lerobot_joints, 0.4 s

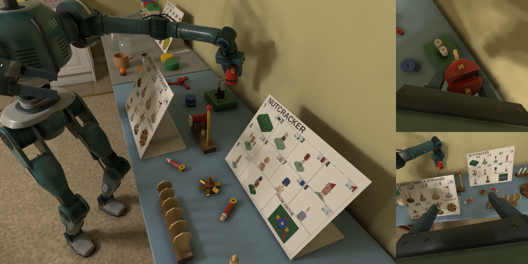R joints 32 34 8 142 -100 92 2, 377 -152 1156, 55 72 -41, 81 -58 6, 110. L joints 84 36 -77 39 -130 95 94, 605 509 979, -3 51 -86, 100 6 0, 57. Torso joints 397. Base. Camera 1005 -480 1474, -40 68 -62, 86 51 0
{"right_j1.pos": 31.6, "right_j2.pos": 33.8, "right_j3.pos": 8.3, "right_j4.pos": 142.2, "right_j5.pos": -99.7, "right_j6.pos": 91.7, "right_j7.pos": 2.2, "right_grip.pos": 100, "left_j1.pos": 84.3, "left_j2.pos": 36.0, "left_j3.pos": -77.5, "left_j4.pos": 39.0, "left_j5.pos": -130.5, "left_j6.pos": 94.7, "left_j7.pos": 94.2, "left_grip.pos": 52, "t1.pos": 397.1, "forward.pos": 0.0, "left.pos": 0.0, "turn_left.pos": 0.0}

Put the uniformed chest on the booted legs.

{"right_j1.pos": 31.7, "right_j2.pos": 33.9, "right_j3.pos": 8.3, "right_j4.pos": 142.3, "right_j5.pos": -99.7, "right_j6.pos": 91.8, "right_j7.pos": 2.3, "right_grip.pos": 100, "left_j1.pos": 84.3, "left_j2.pos": 36.1, "left_j3.pos": -77.5, "left_j4.pos": 39.2, "left_j5.pos": -130.5, "left_j6.pos": 94.9, "left_j7.pos": 94.3, "left_grip.pos": 40, "t1.pos": 397.2, "forward.pos": -8.7, "left.pos": 6.7, "turn_left.pos": 0.0}
